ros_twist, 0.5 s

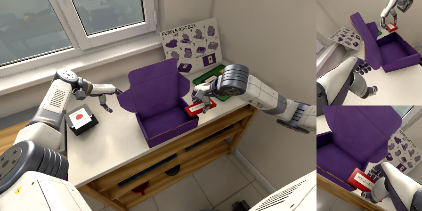R 483 -131 974, 0 0 -100, 100 -2 0, 45, tips 15 15 124, 21 75 126, 4 75 125, -13 75 122, -28 71 109. L 665 192 982, -13 -13 -98, -22 97 -10, 50, tips 16 -14 124, 21 -79 125, 4 -79 125, -12 -80 122, -28 -82 109. Base. Camera 157 179 1440, 65 -24 -72, -43 -90 -9

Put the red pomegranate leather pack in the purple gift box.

right_twist: {linear: {x: 0.082, y: 0.189, z: -0.051}, angular: {x: 0.00, y: 0.00, z: 0.00}}
right_gripper: {position: 0.030}
right_thumb: {thumb_x: 0.000, thumb_y: 0.000, thumb_z: 0.000}
right_index: {index_x: 0.000, index_y: 0.000, index_z: 0.000}
right_middle: {middle_x: 0.000, middle_y: 0.000, middle_z: 0.000}
right_ring: {ring_x: 0.000, ring_y: 0.000, ring_z: 0.000}
right_little: {little_x: 0.000, little_y: 0.000, little_z: 0.000}
left_twist: {linear: {x: 0.000, y: 0.000, z: 0.000}, angular: {x: 0.00, y: 0.00, z: 0.00}}
left_gripper: {position: 0.050}
left_thumb: {thumb_x: 0.000, thumb_y: 0.000, thumb_z: 0.000}
left_index: {index_x: 0.000, index_y: 0.000, index_z: 0.000}
left_middle: {middle_x: 0.000, middle_y: 0.000, middle_z: 0.000}
left_ring: {ring_x: 0.000, ring_y: 0.000, ring_z: 0.000}
left_little: {little_x: 0.000, little_y: 0.000, little_z: 0.000}
cmd_vel: {linear: {x: 0.000, y: 0.000}, angular: {z: 0.000}}
